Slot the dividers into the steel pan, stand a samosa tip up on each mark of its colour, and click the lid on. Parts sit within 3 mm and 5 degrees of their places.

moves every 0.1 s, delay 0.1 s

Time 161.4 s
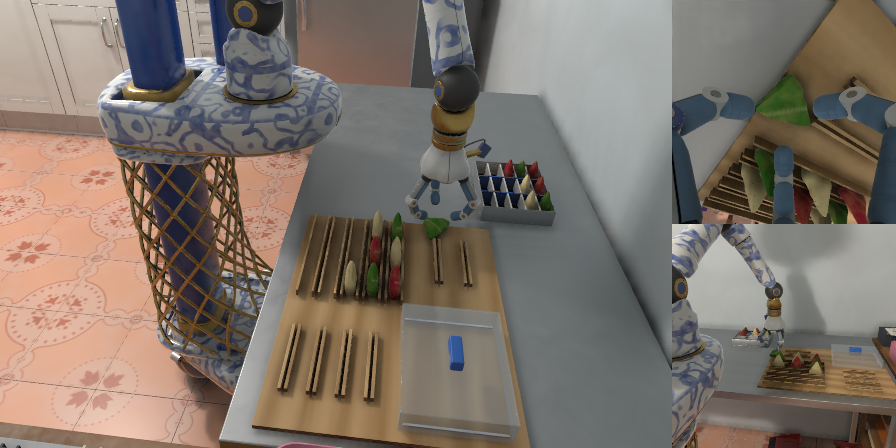C536 R553646458499600500497500400052t500466635i530517634m471517634e530517501

R500519499
R500515499
R500508500
hold
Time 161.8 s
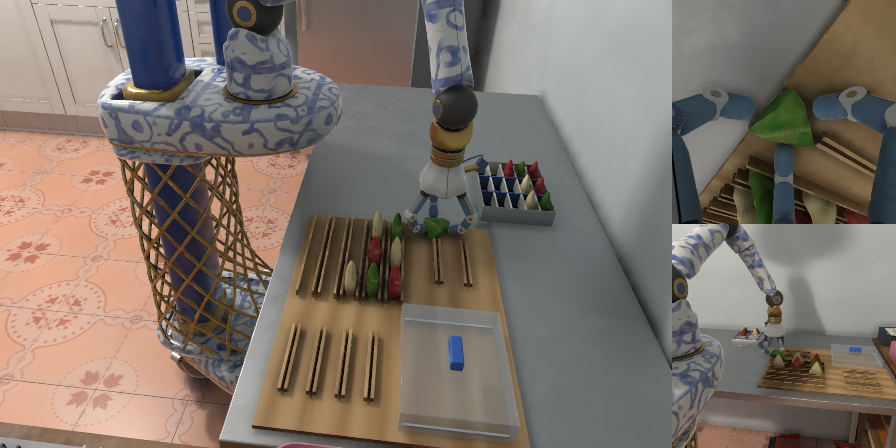C536 R553653458499600500497500400052t500466635i530517634m471517634e533522498

R500500500
Rt500503498i497499498m502499498
Rt500506498i495498498m504498498
Rt500505498
Ri496498499m504498499
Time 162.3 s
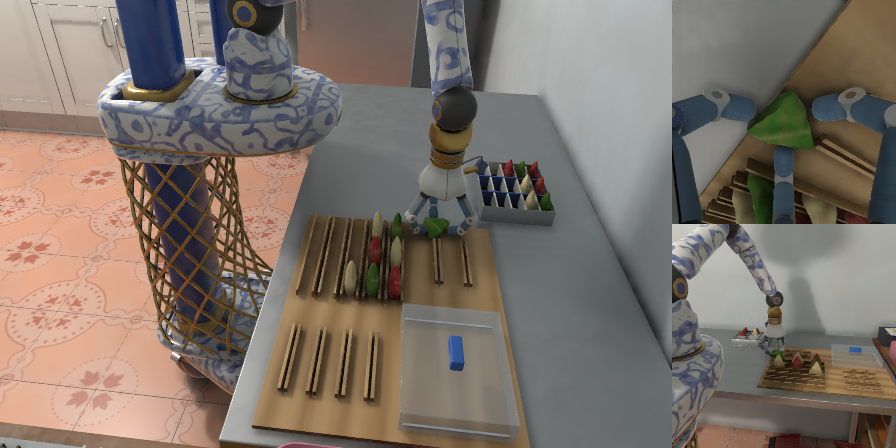C536 R553653458499600500497500400048t500468633i528516633m472516633e533523498

Ri496497500m504497500
Ri496497500m504497500
Rt500496501i496497500m504498500
Ri496498500m505498500
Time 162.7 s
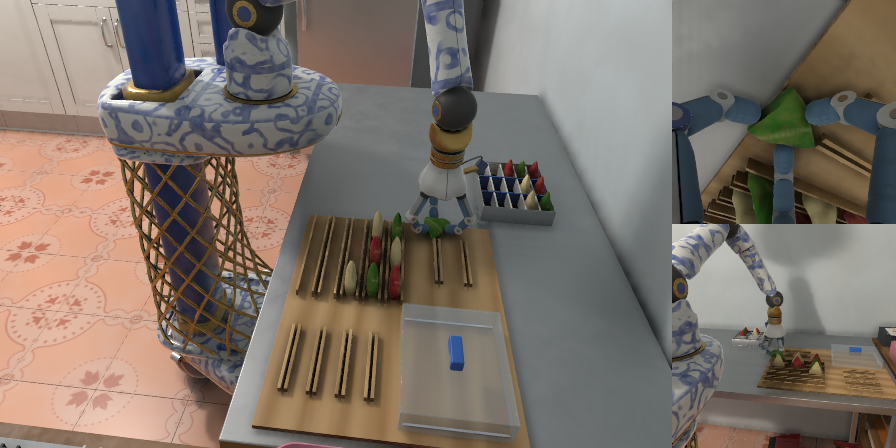C536 R553653458499600500497500400039t500471632i523513633m477513633e533523498

Ri495498500m505498500
Ri495498500m504498500
Rt500501499i499499499m501499499
Rt500503499i497499498m503499498
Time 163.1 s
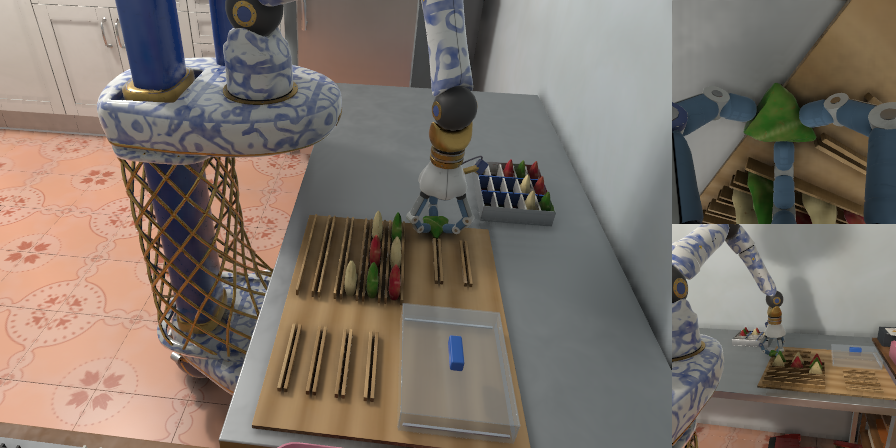C536 R553653458499600500497500400035t500467633i519511633m480511633e533523498

hold
Rt500503499i497499498m503498498
hold
hold
R500494500
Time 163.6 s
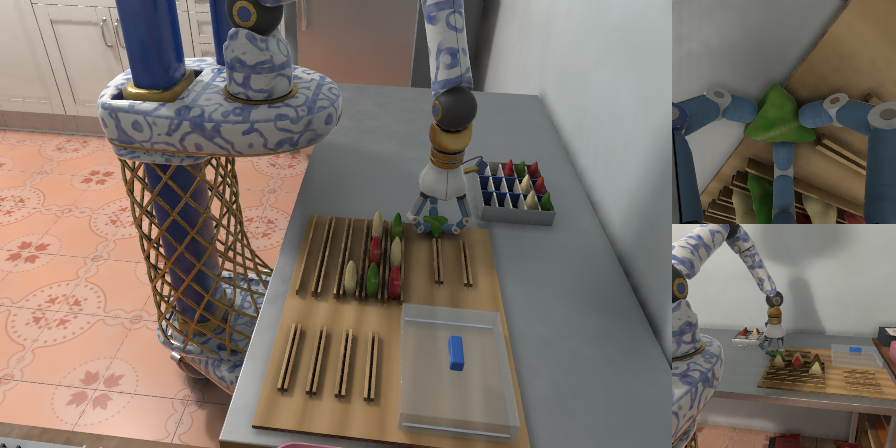C536 R553653458499600500497500400034t500469633i519511632m480511633e533523498

R500485500m504499498
R500472500
R499462500
R500456501
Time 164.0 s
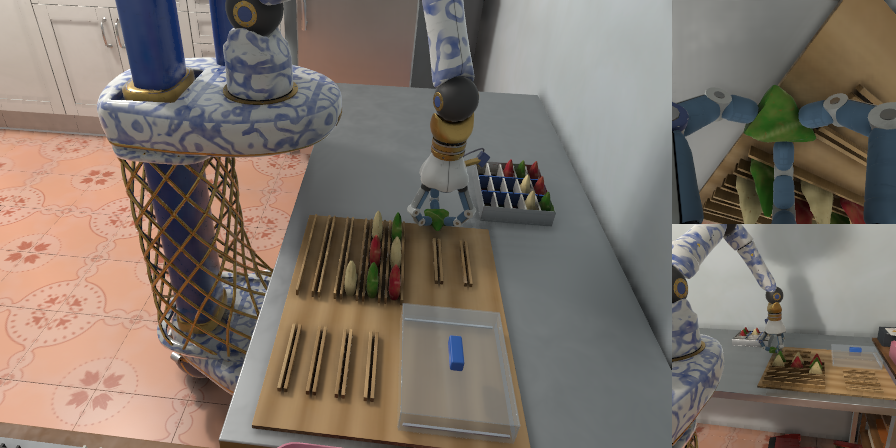C536 R553647457500600500497500400034t500469632i519511632m481511632e531518500

R500455499500501500500
R497465491500506500500
R494478481500513500500
R493490474500517500500
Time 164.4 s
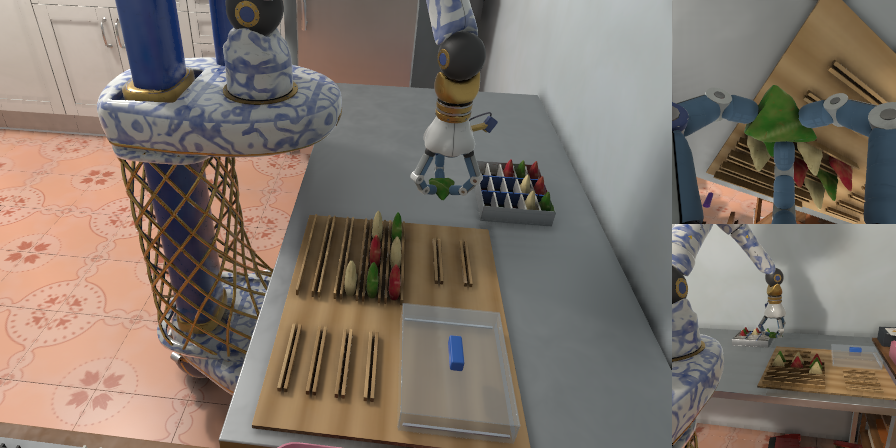C536 R553630456500600500494500400034t500469632i519511632m481511632e524509505

R492497473500519500500
R491500472500519501500
R491500472500519500500
R492500472500519500500
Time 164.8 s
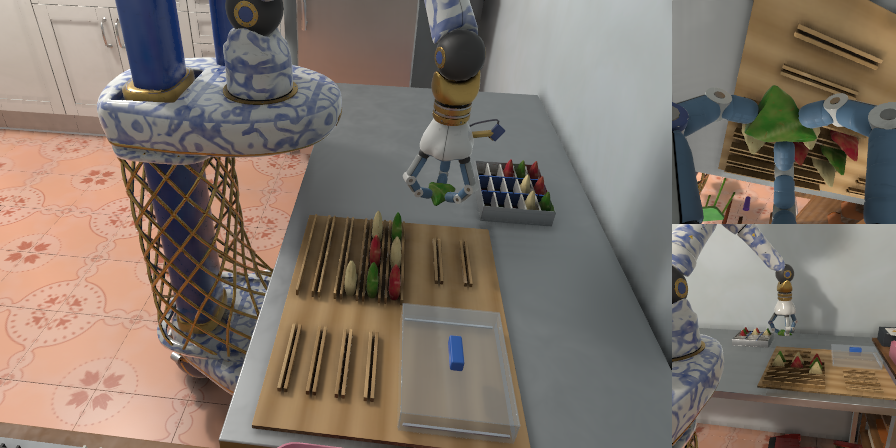C536 R549627445500600500468500405034t500469632i519511632m481511632e525511501

R491499472500519500500
R492499472500519500500
R492500472499519500500
R491500472499519500500
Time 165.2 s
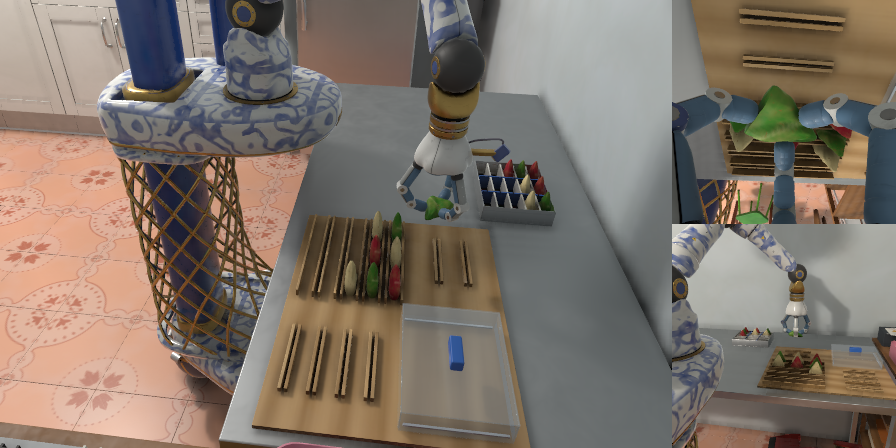C536 R546627433499600500443500418034t500469632i519511632m481511632e526515495

R491500472500520499500
R491500473500519499500
R492499472499519500500
R492499472499519500500
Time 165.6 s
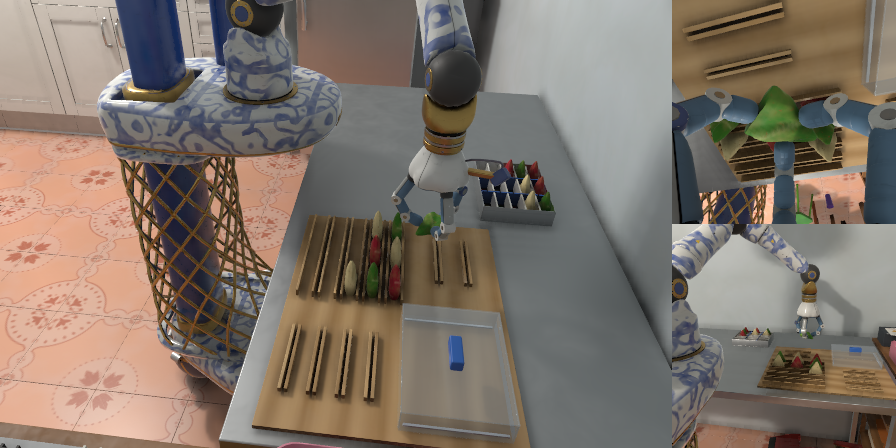C536 R542627422500600500422500438034t500469632i519511632m481511632e527520488

R492500472500519500500
R491500472500519499500
R491500473500519499500
R491500473499519500500
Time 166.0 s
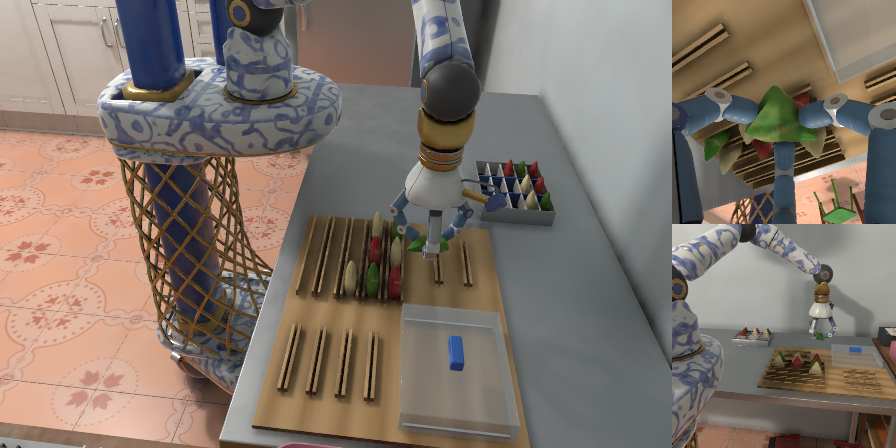C536 R538627410500600500408500462034t500469632i519511632m481511632e527526481

R492499472499519500500
R492499472500519500500
R491501473500519500500
R492506474499518499500
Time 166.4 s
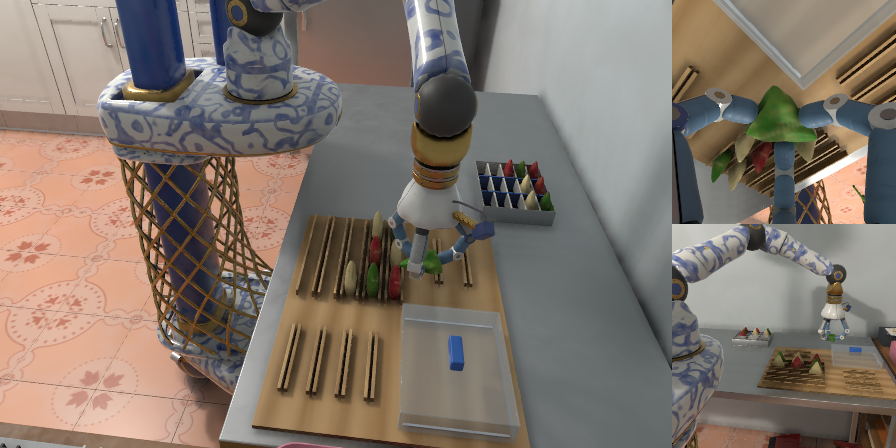C536 R535627398499600500401499489034t500469632i519511632m481511632e525533473

R494512478499516499500
R496516486500510500500
R498517495i496499498e501515494
R500511499e503510499
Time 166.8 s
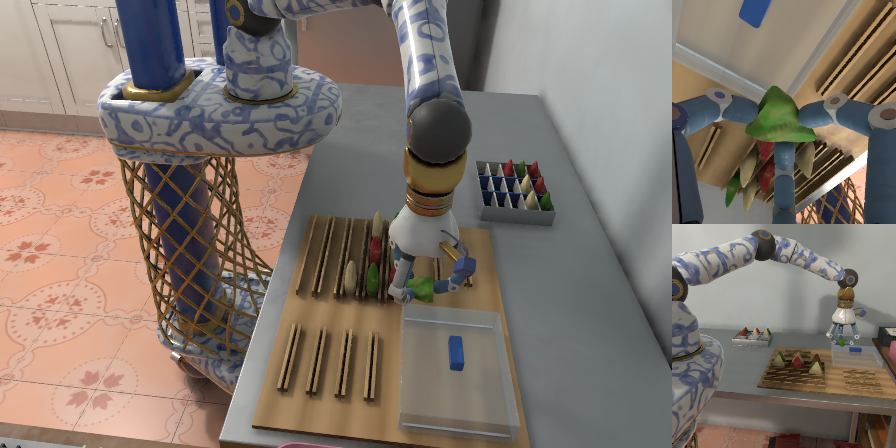C536 R532632389499600500401499511033t500469632i519511632m481511632e523541465

Re502503501
R500500500
hold
R500501500
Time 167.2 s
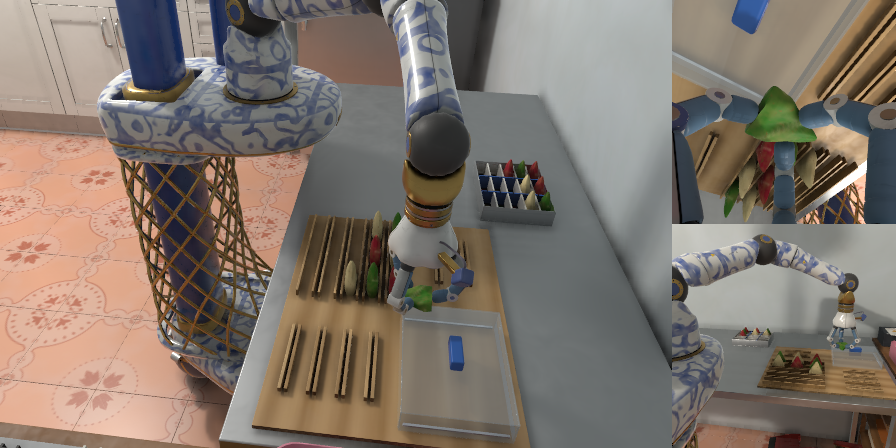C536 R532635389499600500401499512033t500469632i519511632m481511632e524543465

R498505500
R496510500500500499500
R495515500
R496518501
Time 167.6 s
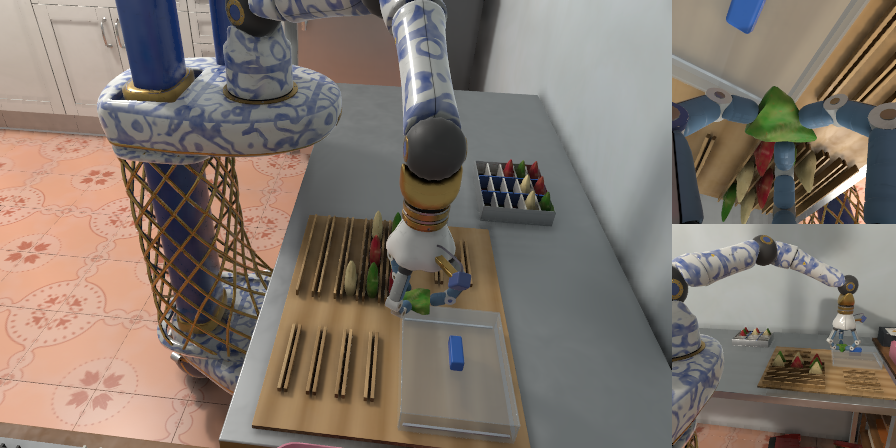C536 R531637389500600500401500512033t500469632i519511632m481511632e523544464

R498517501
R499513500i497499499m502499499
Rt500501500i499500500m501500500
R500502500t500499501i501500500m499500500
